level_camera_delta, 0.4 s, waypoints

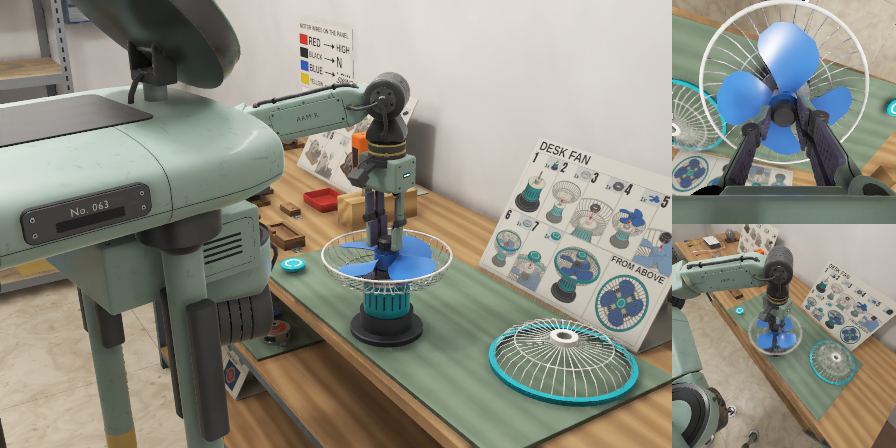R 77 513 1219, 0 100 0, -72 0 70, 32. Base. Camera 704, -1 37 93, 100 2 0

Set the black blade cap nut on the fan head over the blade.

R501501499500601500488 B500500500
